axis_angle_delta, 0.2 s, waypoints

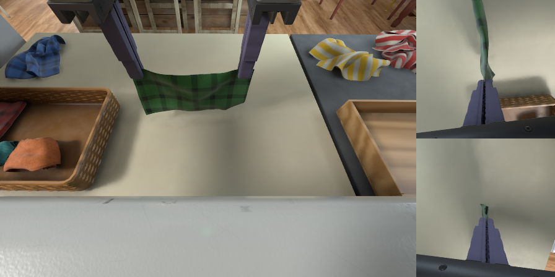R 411 -71 936, 7 0 -100, -100 0 -7, 2. L 411 139 936, 7 0 -100, -100 0 -7, 2. Base. Head 0 60. Camera 137 0 1145, 50 0 -87, 0 -100 0

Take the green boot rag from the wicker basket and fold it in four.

right position: 0.0 0.0 0.0; rotation: 0.63 -0.76 -0.18 0.9; gripper: 0.0
left position: 0.0 0.0 0.0; rotation: -0.38 -0.74 0.55 0.3; gripper: 0.0
base: 0.0 0.0 0.0
